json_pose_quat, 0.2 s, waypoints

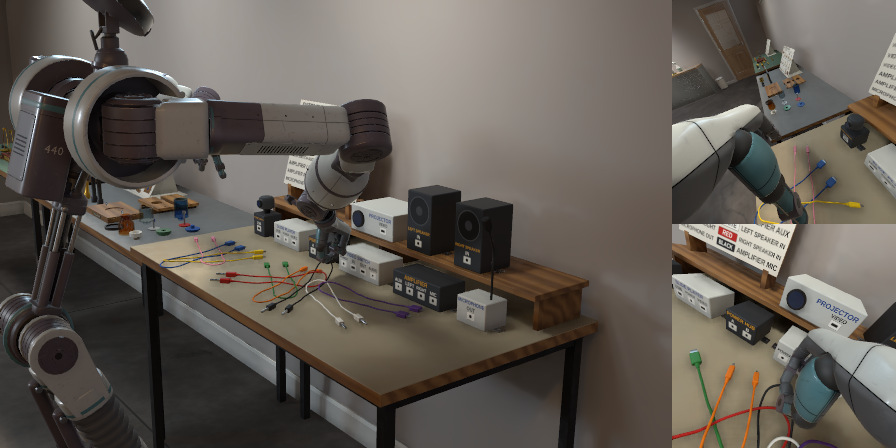R 731 114 856, -3 21 -98, 98 18 1, 0, tips 24 48 134, 28 63 136, 9 57 76. L 573 509 1076, 25 0 -97, -1 -100 0, 83, tips 21 14 152, 22 -125 154, 8 -55 93. Base. Camera -589 -1731 1571, 57 78 -26, 81 -59 0
{"right": {"position": [0.731, 0.114, 0.856], "rotation": [0.077, -0.637, -0.764, -0.070], "gripper": 0.000, "thumb": [0.024, 0.048, 0.134], "index": [0.028, 0.063, 0.136], "middle": [0.009, 0.057, 0.076]}, "left": {"position": [0.573, 0.509, 1.076], "rotation": [0.001, 0.992, -0.003, 0.125], "gripper": 0.083, "thumb": [0.021, 0.014, 0.152], "index": [0.022, -0.125, 0.154], "middle": [0.008, -0.055, 0.093]}, "base": [0.000, 0.000, 0.000]}

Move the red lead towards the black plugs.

{"right": {"position": [0.719, 0.108, 0.900], "rotation": [0.078, -0.647, -0.755, -0.068], "thumb": [0.027, 0.066, 0.124], "index": [0.032, 0.046, 0.123], "middle": [0.009, 0.056, 0.077]}, "left": {"index": [0.022, -0.130, 0.153]}}
